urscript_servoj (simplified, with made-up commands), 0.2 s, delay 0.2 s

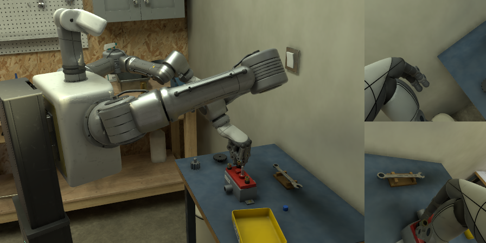R joints 99 46 -104 108 -101 93 -29, 534 -183 83, 0 0 -100, 34 -94 0, 3, tips 16 37 134, 17 64 136, 7 49 68, -11 47 60. L joints 73 61 -67 130 55 -74 70, 605 127 182, 0 0 -100, -95 31 0, 67, tips 12 -9 134, 26 -92 136, 6 -93 136, -11 -44 71. Torso joints 705. Base. Camera -232 -1016 692, 50 78 -37, 83 -55 -4
right: servoj([1.7351, 0.8034, -1.8205, 1.8825, -1.7576, 1.6273, -0.5094])
right: rq_move(247)
right: set_thumb([0.016, 0.037, 0.134])
right: set_index([0.017, 0.064, 0.136])
right: set_middle([0.007, 0.049, 0.068])
right: set_ring([-0.011, 0.047, 0.060])
left: servoj([1.2685, 1.0732, -1.1684, 2.2602, 0.9582, -1.2951, 1.2164])
left: rq_move(91)
left: set_thumb([0.012, -0.009, 0.134])
left: set_index([0.026, -0.092, 0.136])
left: set_middle([0.006, -0.093, 0.136])
left: set_ring([-0.011, -0.044, 0.071])
set_torso([0.705])
set_base([0.000, 0.000, 0.0000])

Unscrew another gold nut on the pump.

right: servoj([1.7597, 0.8122, -1.7947, 1.8497, -1.6643, 1.6868, -0.4547])
right: rq_move(227)
right: set_thumb([0.015, 0.031, 0.134])
right: set_index([0.016, 0.071, 0.136])
right: set_middle([0.007, 0.048, 0.071])
right: set_ring([-0.011, 0.045, 0.064])
set_base([0.000, 0.000, -0.0004])
